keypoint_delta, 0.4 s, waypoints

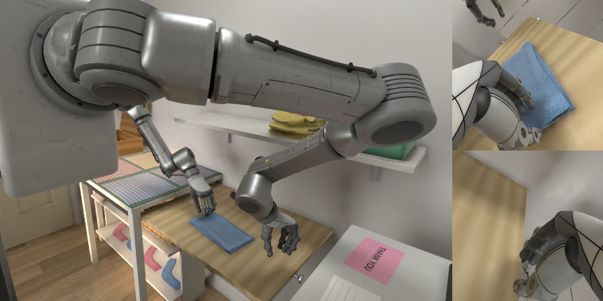R 156 482 634, 0 100 0, 86 0 52, 30, tips 15 27 135, 25 74 135, 6 74 135, -12 74 132. L -84 540 933, 11 99 2, -67 6 74, 27, tips 15 -29 134, 25 -72 135, 7 -73 135, -12 -73 132. Base. Camera 1299, 1 29 96, 100 -2 0

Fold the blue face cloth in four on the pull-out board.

R499501500505499503497499498t500500499i500500500m500500500r500500500 L502516500503500496497500503t500500500i500501500m500500500r500501500 B500500500
